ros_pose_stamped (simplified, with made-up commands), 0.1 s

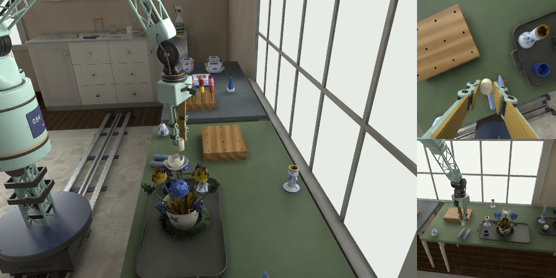R 778 -216 113, 0 2 -100, -51 -86 -1, 34. Base. Camera 849 -1296 689, 4 88 -48, 100 -6 -3
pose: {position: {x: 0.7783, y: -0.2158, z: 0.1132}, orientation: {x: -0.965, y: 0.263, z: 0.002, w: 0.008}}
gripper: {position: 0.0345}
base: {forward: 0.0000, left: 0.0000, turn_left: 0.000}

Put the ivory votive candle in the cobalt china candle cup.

pose: {position: {x: 0.7670, y: -0.2697, z: 0.1156}, orientation: {x: -0.965, y: 0.264, z: 0.002, w: 0.000}}
gripper: {position: 0.0287}
base: {forward: 0.0000, left: -0.0002, turn_left: 0.000}
